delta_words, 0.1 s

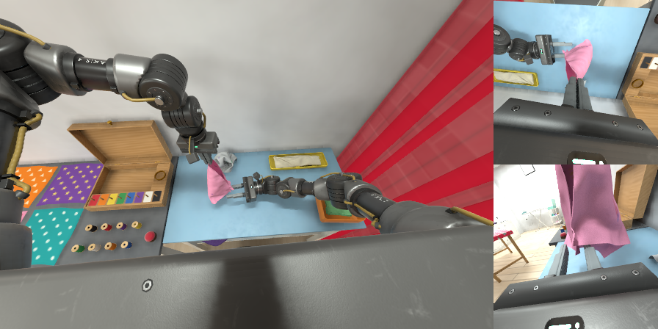R -82 703 303, -99 3 -16, -16 0 99, 29. L -134 472 323, 10 100 1, -99 10 10, 2. Base. Head -5 57. Camera 836, 0 84 54, 100 0 0

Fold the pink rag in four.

R right 0 tipaway 0 close 29 L right 0 open 2 B500500500 E501500
